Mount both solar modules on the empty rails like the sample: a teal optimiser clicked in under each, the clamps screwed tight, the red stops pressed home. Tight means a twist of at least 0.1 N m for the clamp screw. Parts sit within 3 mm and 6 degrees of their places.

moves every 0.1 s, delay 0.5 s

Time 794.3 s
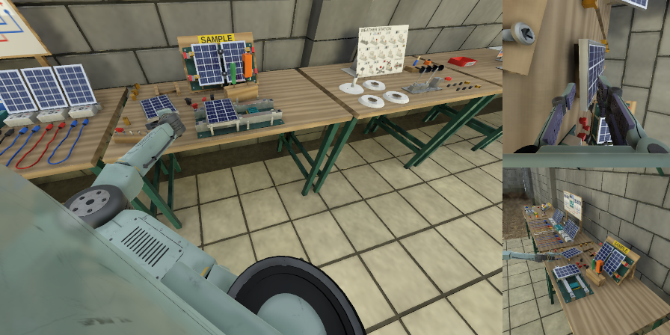C548 R397607425449534579481406528037e425577286 E529549

R486509519
R487509519
R491506514
R494504508
R497502504
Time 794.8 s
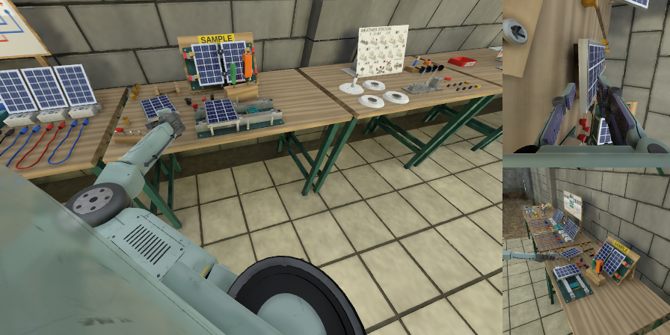C548 R396608427449534579481406529037e426577288 E529549

R499501502
hold
hold
R499500500500500500471
hold
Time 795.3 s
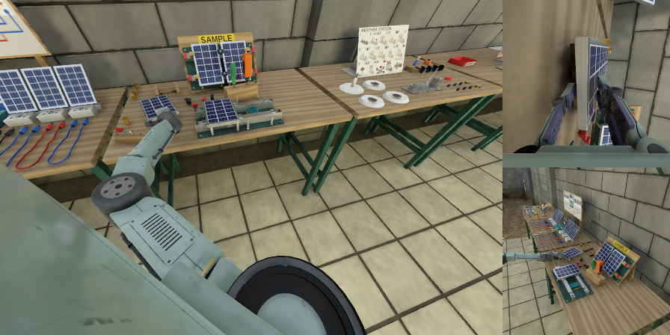C548 R391611434449535579481406529037e431579296 E529549

hold
hold
hold
hold
hold
hold
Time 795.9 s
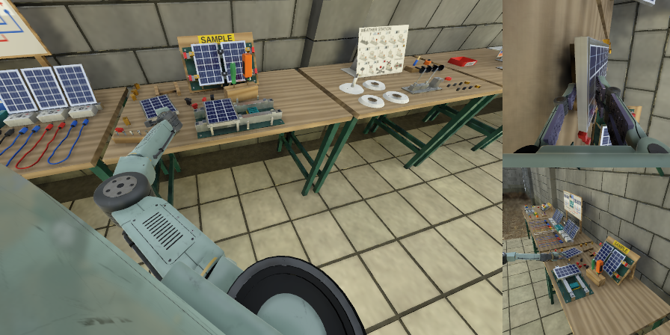C548 R390612434449535579481406529030e431579297 E529549

hold
hold
hold
hold
R500496500501501501500
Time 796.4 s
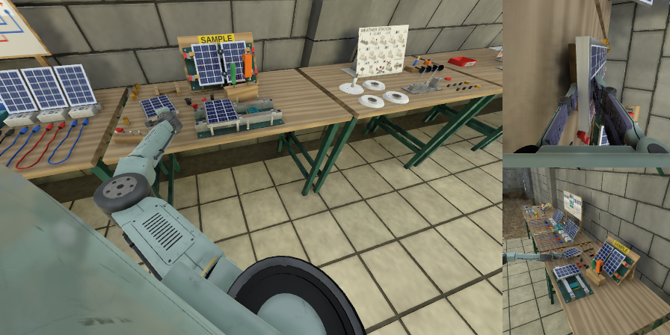C548 R391611435449533580482406528024e431580297 E529549

R500487500506501504500
R500482501508500505500
R501479501509500506500
R501474500511500507500
R502466499514500509500
